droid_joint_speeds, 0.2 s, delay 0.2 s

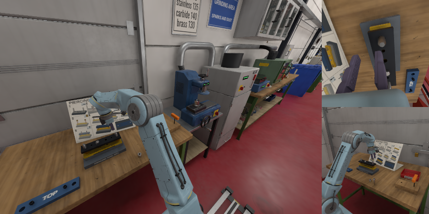R joints 3 33 25 77 -47 90 -94, 614 91 156, 1 -11 -99, -100 -2 -1, 29. Torso joints 450. Base. Camera 16 134 585, 73 -49 -48, -56 -83 0

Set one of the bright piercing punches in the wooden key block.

[-0.23, 0.05, 0.08, 0.04, 0.16, -0.16, 0.39, 0.60, 0.000, 0.000, 0.000, 0.00]
